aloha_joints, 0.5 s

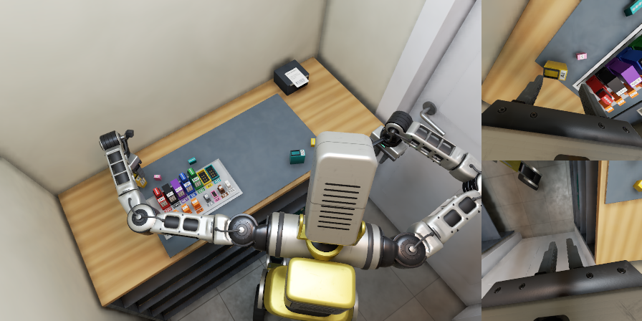R joints 100 50 -86 110 -80 99 -75, 411 -200 185, 0 0 -100, 70 72 0, 20. L joints 107 95 -97 63 -95 99 -52, 275 688 137, 0 -1 -100, -33 -94 1, 70. Torso joints 416. Base. Camera -249 120 1301, 46 13 -88, 15 -99 -6
[1.872, 1.662, -1.690, 1.104, -1.666, 1.723, -0.900, 0.64, 1.741, 0.872, -1.500, 1.914, -1.402, 1.724, -1.310, 0.18, 0.416, 0.000, 0.000, 0.000]

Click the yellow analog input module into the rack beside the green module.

[1.811, 1.631, -1.744, 1.015, -1.617, 1.615, -0.910, 0.64, 1.741, 0.871, -1.500, 1.913, -1.402, 1.725, -1.310, 0.18, 0.416, 0.000, 0.000, 0.000]
